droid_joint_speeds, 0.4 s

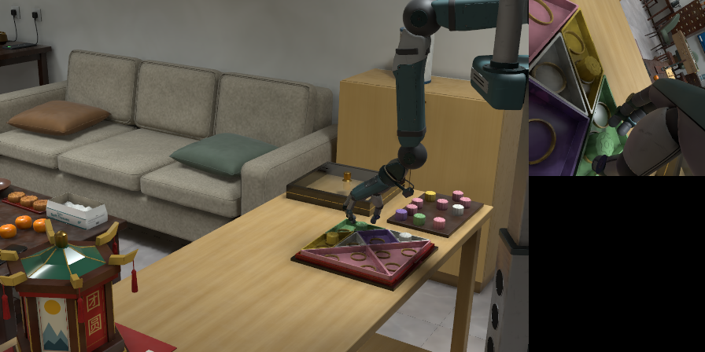R joints -69 88 99 -46 -22, 220 432 56, 24 0 -97, 5 100 1, 39, tips 15 19 124, 21 74 125, 4 73 126. Torso joints 917. Base. Camera -1663 601 834, 94 5 -33, 6 -100 1

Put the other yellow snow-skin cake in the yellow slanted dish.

[0.10, 0.00, 0.11, -0.10, 0.02, 0.59, 0.000, 0.000, 0.000, 0.000, 0.000, 0.000, 0.000, 0.000, 0.000, 0.000, 0.000, 0.000, 0.000]
